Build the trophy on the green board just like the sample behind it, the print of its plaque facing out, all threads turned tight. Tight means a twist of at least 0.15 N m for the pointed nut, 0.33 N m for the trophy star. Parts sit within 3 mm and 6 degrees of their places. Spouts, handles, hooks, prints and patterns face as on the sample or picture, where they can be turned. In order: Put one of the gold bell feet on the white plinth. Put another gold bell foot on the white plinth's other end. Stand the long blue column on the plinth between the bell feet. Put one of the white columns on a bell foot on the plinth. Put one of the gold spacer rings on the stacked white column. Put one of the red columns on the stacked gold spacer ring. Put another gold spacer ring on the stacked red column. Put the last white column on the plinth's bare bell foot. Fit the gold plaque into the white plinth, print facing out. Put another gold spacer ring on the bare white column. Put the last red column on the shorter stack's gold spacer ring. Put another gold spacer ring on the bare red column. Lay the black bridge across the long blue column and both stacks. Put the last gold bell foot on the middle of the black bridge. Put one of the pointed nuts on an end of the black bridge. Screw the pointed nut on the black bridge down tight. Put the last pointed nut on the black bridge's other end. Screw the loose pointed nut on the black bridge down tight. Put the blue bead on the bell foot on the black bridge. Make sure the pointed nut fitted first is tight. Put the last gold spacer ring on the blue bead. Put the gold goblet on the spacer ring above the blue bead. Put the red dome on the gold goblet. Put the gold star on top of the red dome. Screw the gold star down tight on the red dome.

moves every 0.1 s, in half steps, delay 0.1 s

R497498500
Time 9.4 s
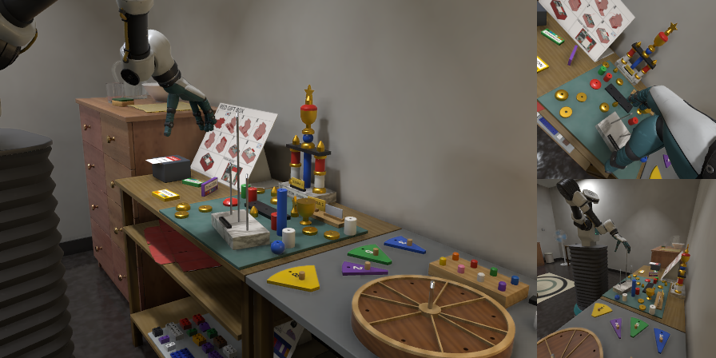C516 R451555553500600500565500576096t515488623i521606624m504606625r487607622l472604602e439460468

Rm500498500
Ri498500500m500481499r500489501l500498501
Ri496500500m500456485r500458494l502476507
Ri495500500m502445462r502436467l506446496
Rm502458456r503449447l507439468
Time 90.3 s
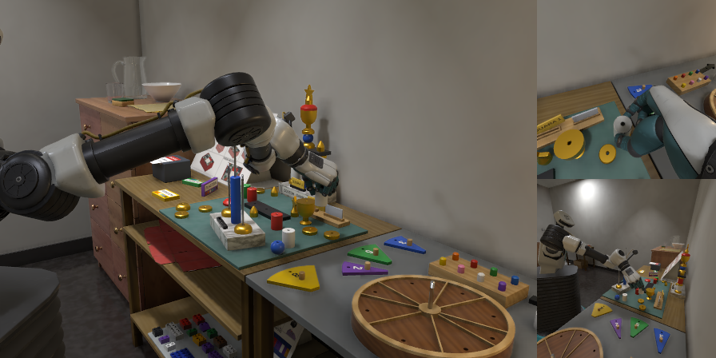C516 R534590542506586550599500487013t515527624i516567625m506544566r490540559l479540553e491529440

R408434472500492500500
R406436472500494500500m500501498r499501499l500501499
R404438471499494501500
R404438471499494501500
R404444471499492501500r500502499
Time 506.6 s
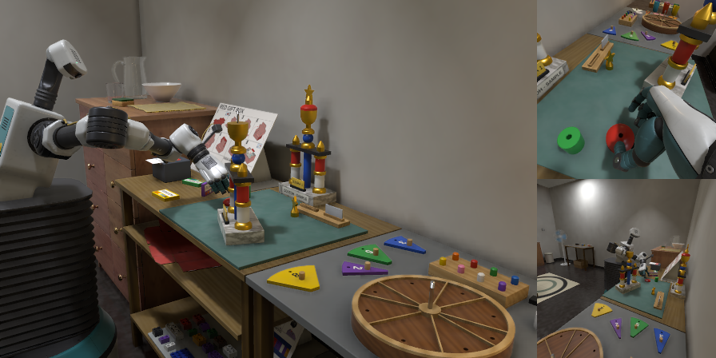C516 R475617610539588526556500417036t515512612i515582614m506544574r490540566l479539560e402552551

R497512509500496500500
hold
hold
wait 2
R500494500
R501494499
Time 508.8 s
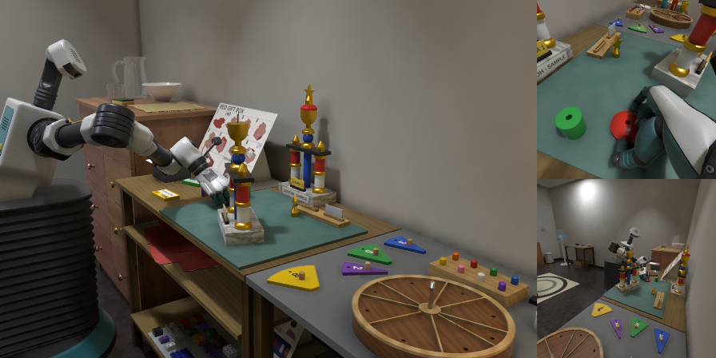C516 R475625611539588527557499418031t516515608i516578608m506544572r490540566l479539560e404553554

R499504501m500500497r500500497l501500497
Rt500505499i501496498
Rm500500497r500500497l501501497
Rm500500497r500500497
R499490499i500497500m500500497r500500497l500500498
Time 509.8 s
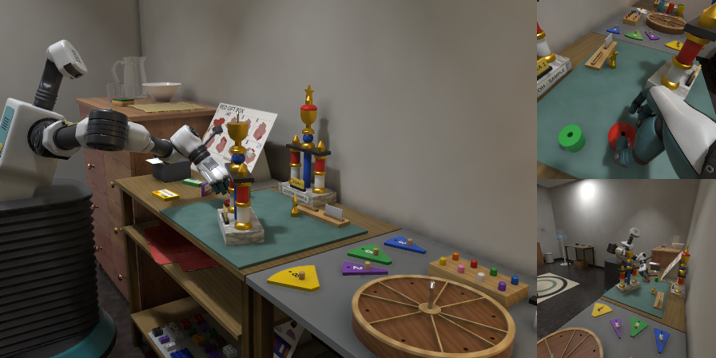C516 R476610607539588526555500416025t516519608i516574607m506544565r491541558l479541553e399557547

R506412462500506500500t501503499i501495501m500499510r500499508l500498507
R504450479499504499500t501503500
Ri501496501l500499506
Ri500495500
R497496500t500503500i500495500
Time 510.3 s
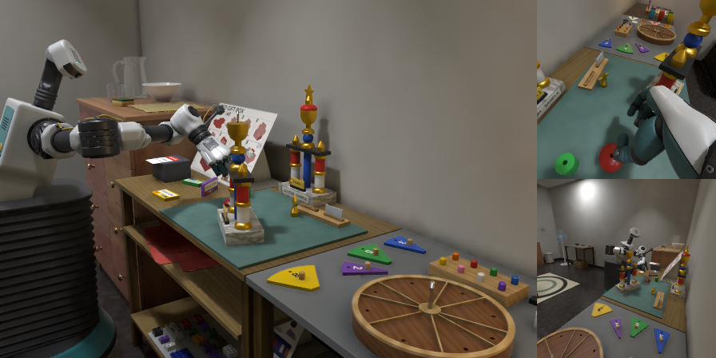C516 R477599602540588524552500415017t517523607i518568608m506543574r491540566l478539560e397559545

Rt500503500i500495500
Rt501504500i501495500
Rt501504500i501495500
Rt501504500i501495500
Rt500504500i500495500
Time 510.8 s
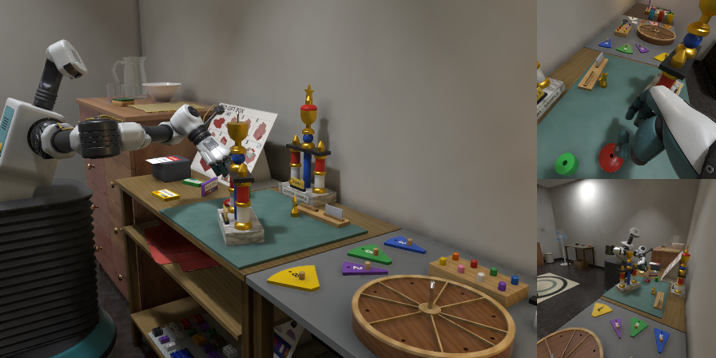C516 R477599602540588524552500415008t518529607i518560608m506543574r491540566l478539560e397560545

Rt500504500i500495500
Rt500504500i501495500
Rt500504500i501495500
Rt500504499i501495499
Rt500504499
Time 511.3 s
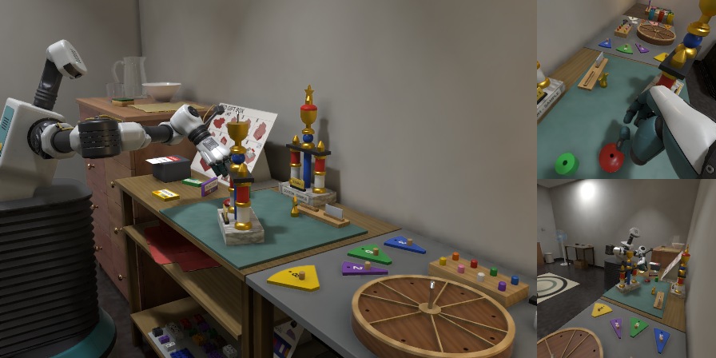C516 R477599602540588524552500415000t518535607i519553608m506543575r491540566l478539560e397560545

R497504503497496503500t500491500i498515500
R496518510495488509500t498480503i496527502
R495536517491478513500t496478507i496528506
R494548521488472516500t497486505
R492554526485468519500t498492503
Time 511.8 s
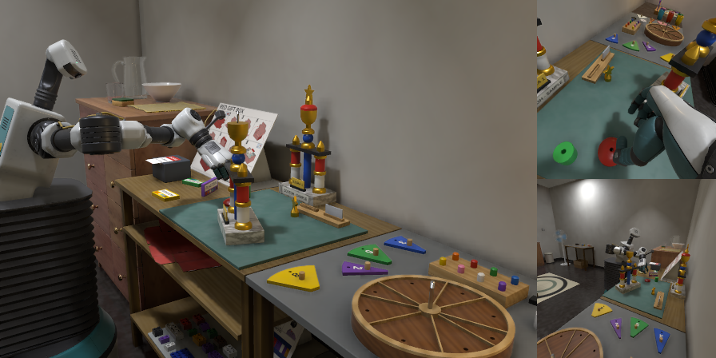C516 R477606605530592523563499422031t515515612i515580613m506543575r491540566l478539560e398557546

R492556526482468519500
R492552526482470516500
R492546523485474513500t501499500
R495530517490480510500
R496514507495488506500
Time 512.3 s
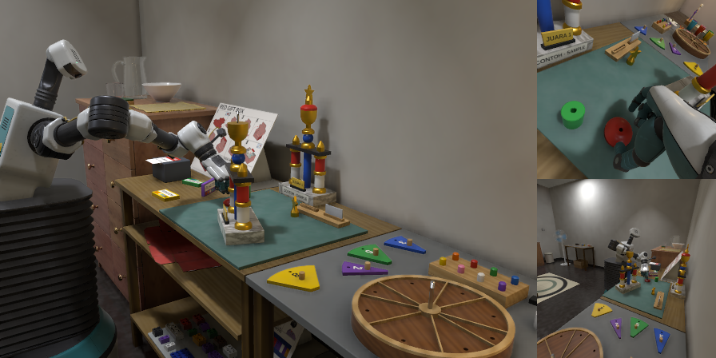C516 R475618610513598516579500439036t515511613i515582614m506543575r491540566l478539560e402546554

hold
R497496500
hold
hold
R496508499
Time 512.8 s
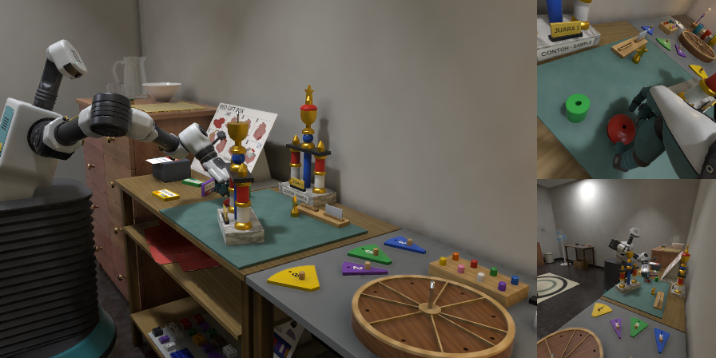C516 R475619610511598515580500440036t515511613i515582614m506543575r491540566l478539560e402546555

R494520497
R494526497500502500500
R496520499
R497510500
hold
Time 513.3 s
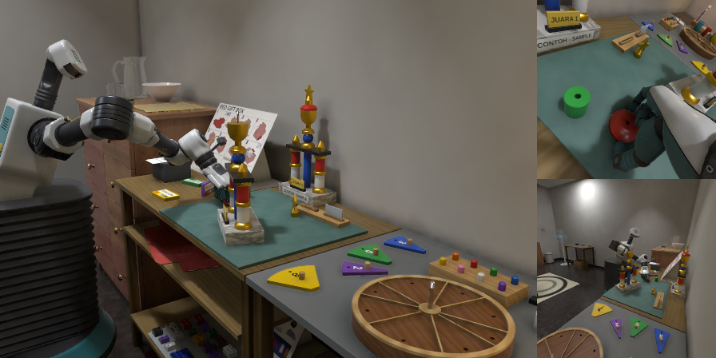C516 R474624610511598515580500440036t515511612i515582614m506543575r491540566l478539560e403548555

hold
R499504501t501504496i501496494
R499506501t501505495
R500506500t501505495i501496495
R499504499t499500501i499499501
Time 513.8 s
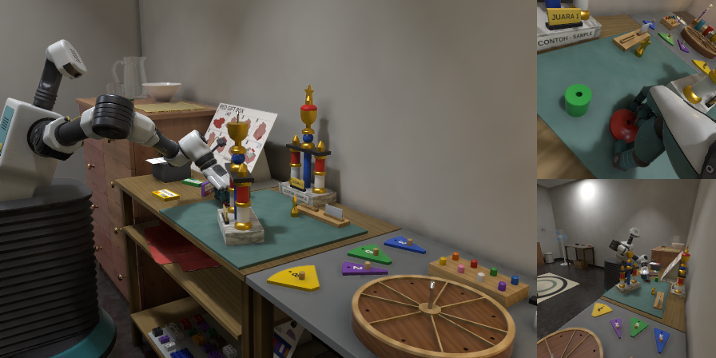C516 R474625610511598515580500440031t517515608i516580608m506543574r491540566l478539560e403548556

R499502499t499502503i500496502m500500498r500501498l500500498
Rm500500497r500500497l501500497
Rt499504500i501494498
Rm500500497r500500497l501501497
Rm500500497r500500497
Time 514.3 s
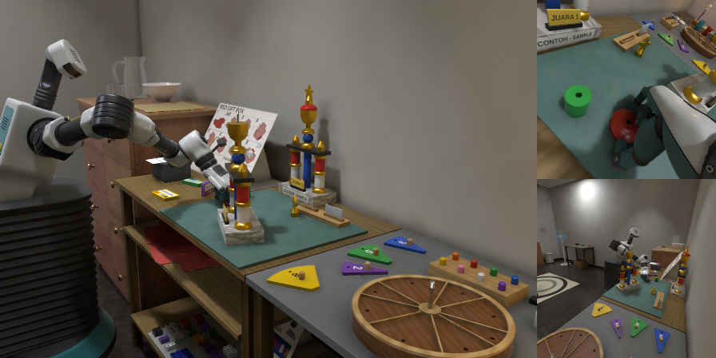C516 R475625610511598516580500440031t516514609i516578609m506543571r491540563l479539557e404548556

R497500500m500500497l500500498
R497496500i501496499m500500497r499500497l500500498
R497492500
R496488499m500500497r500501498l500501498
R496482499
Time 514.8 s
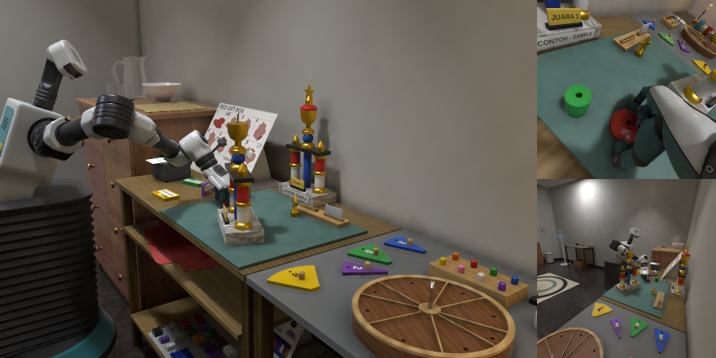C516 R475625610511598515580500440032t516514609i516578609m507543566r490540559l479540553e403548556

R497476500
R497474500i500496499m500501499r499501499l500501499
R497472500
R497476500
hold
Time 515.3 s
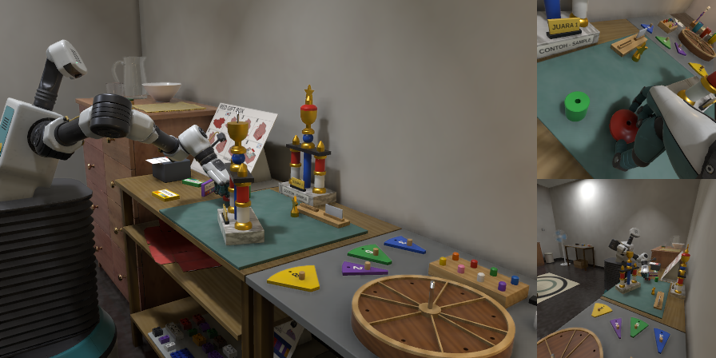C516 R474620610511598515580500440032t515514609i516578609m507544564r490541558l478542552e402546555

hold
hold
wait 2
R498464493
R501430484
R503404470
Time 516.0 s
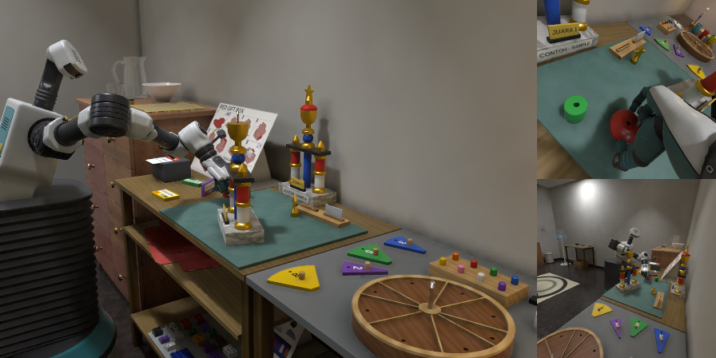C516 R475613609512598515580500440032t515514609i516578609m507544564r490541558l478542552e400546553

R503398459500498500500
R505394447
R507394443
R505396442
R505394442
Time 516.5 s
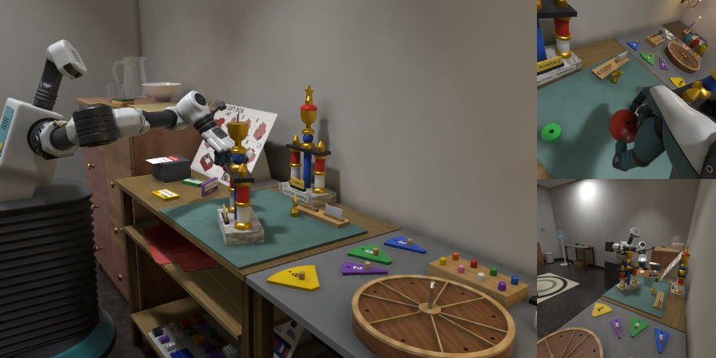C516 R477589597511598516580500440032t515514609i516578609m507544564r490541558l478542552e394552544

R505396442
R506394440499498499500
R506396440
R508396439
R509398437
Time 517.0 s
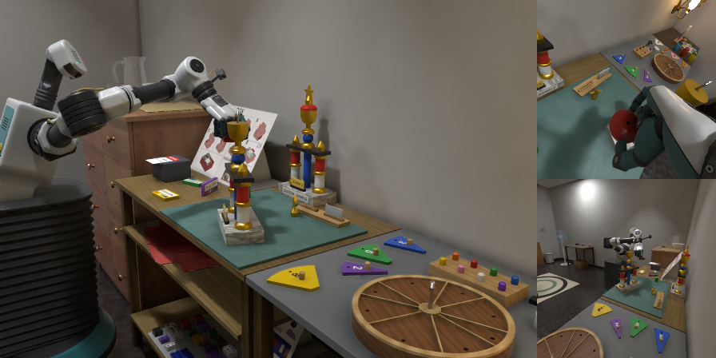C516 R479564582511598516581500441032t515514609i516578609m507544564r490541558l478542552e387540544

R509402435
R509406429
R510412425500498500500
R511426420
R511446420499498499500
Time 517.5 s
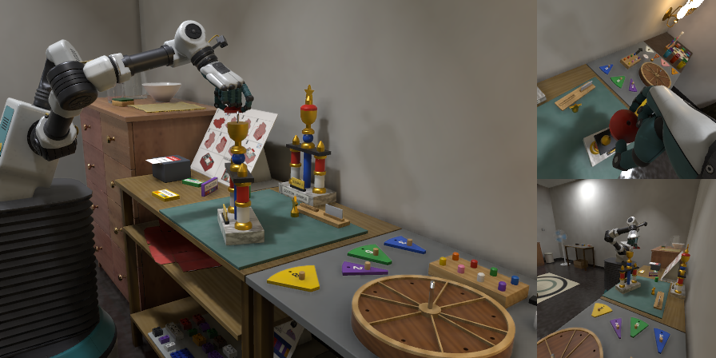C516 R482543565511598516582501442032t515514609i516578609m507544564r490541558l478542552e382526550

R512478426
R511502439
R506510464
R500502486
hold
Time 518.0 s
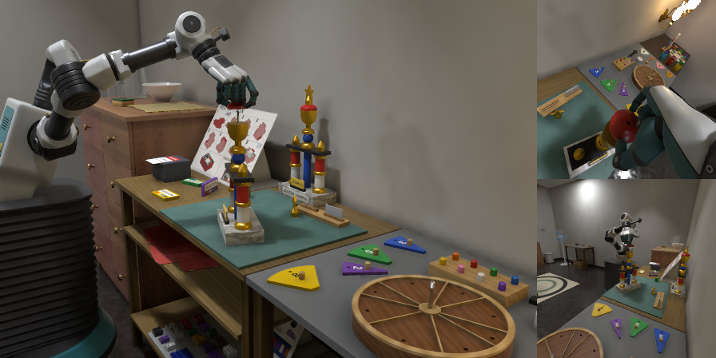C516 R485542552511598516582500442032t515514609i516578609m507544564r490541558l478542552e383528550

hold
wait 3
R496498502
hold
hold
R496496502
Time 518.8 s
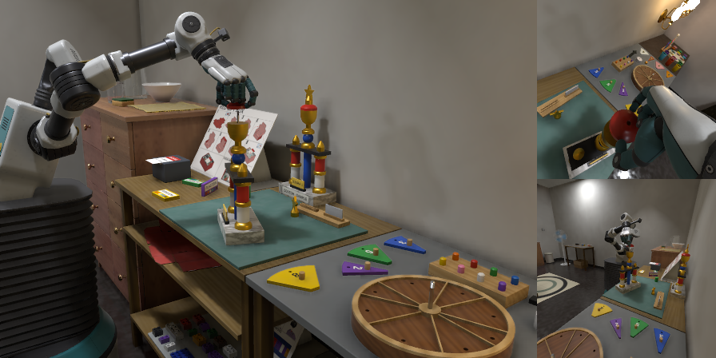C516 R485542552511598515582500442032t515514609i516578609m507544564r490541558l478542552e383528549

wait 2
R497502500504498504500
R497510500507498507500
R499520501
R497528503
R496534502
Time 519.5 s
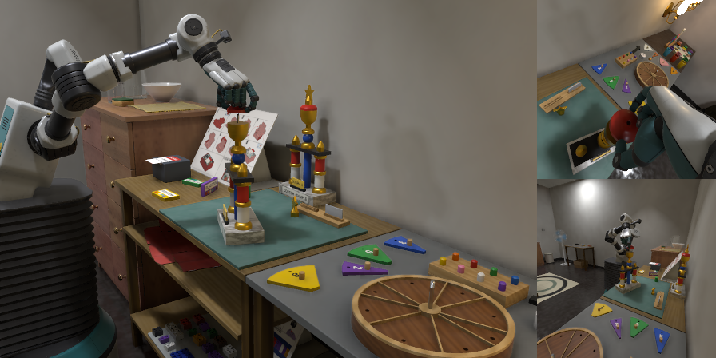C516 R485546553508598518582504443032t515514609i516578609m507544564r490541558l478542552e384530549

R496534499
R497522500
R496506502499500501500
hold
hold
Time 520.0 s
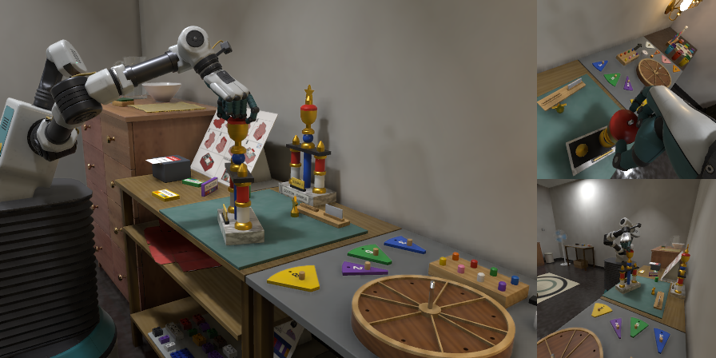C516 R485551553507598518582504443032t515514609i516578609m507544564r490541558l478542552e385535545

hold
R497498500t500502500i500498500
Rt500499500i500499500
Rt499498502i499502503
R496492502t499498504i499503504
R499486501500498500500i500502504
R501476501t500499502i500501502m500500502r500500501l500499501
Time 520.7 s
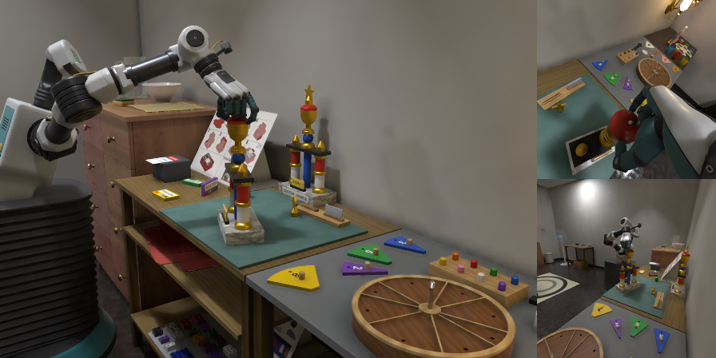C516 R485551553507598518582504443036t514512612i515581612m507544564r490541558l478542552e385534546

R506464505499494501500t501500500m500499505r500500503l500498504
R509454511496492502500m500500506r500500504l500500503
R512454517493490502500i500501500m500500506r500500504l500500503
R513464518494488500500m500500505r500501503l500500503
R508478512497492500500r500500502l500500502
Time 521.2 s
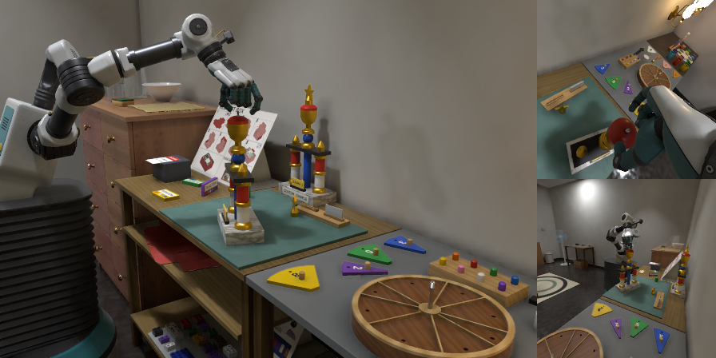C516 R487543555504599515585504448036t515512613i515582613m507544571r490541562l478541556e387522558

Rr500500502
Rl501500501
R496496499
Rr500499501
Rl500499501
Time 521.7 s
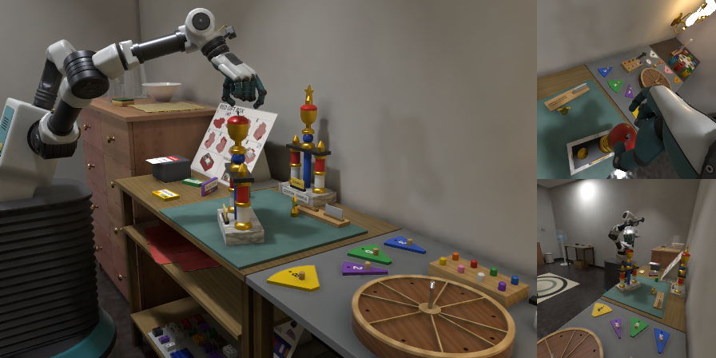C516 R489541556504599515587504450036t515512613i515582613m506544574r490541565l478540558e387521559

Rt500499501i500501502m500500501
Rt501495505i501506507m499501512
Rt501487510i503515511m498514535
Rt499481510i506519509m499537547l501500500
Rt499482505i507512504m501557537r500500501
Ri506505500m502543518
